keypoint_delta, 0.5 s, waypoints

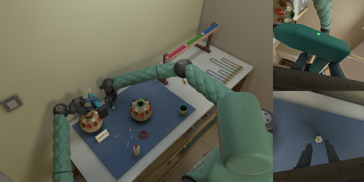R -222 1239 971, 0 100 0, 37 0 93, 34. L -261 961 766, 96 -1 28, -4 -99 13, 49. Base. Camera 2083, -3 75 66, 100 4 0

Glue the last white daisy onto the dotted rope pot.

R501522500498499496502499505 L502499501500505499500496500 B500500500
